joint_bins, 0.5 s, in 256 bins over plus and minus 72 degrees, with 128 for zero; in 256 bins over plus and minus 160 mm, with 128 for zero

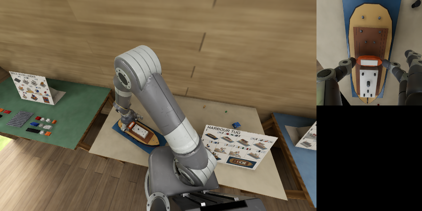R joints -39 39 3 116 -10 29 76, 416 315 115, -1 0 -100, 77 -64 -1, 66, tips 0 -46 176, 30 98 175, 0 43 178, -30 94 177. Torso joints 888. Base. Camera 12 148 926, 57 -7 -82, -12 -99 0

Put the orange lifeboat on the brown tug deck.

128 130 128 128 129 126 128 85 128 128 128 128 128 128 128 128 128 128 128 128 128 128 128 128
